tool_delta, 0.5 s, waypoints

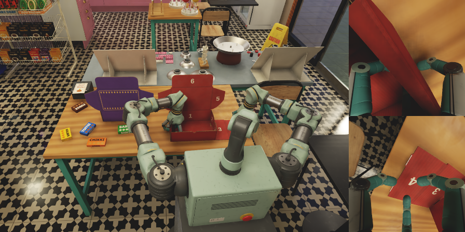R 394 957 974, -15 99 -1, -99 -15 -7, 46, tips 0 -31 133, 27 15 133, -27 15 133. L 6 984 951, -10 99 0, -99 -10 -7, 41, tips 0 31 132, 23 -14 130, -23 -14 130. Base. Camera 985, 1 67 74, 100 -1 0

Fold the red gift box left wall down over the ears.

R500497519501500500501t500500500i500500500m500500500 L501500506499500500501t500498500i501500502m497499502 B500500500
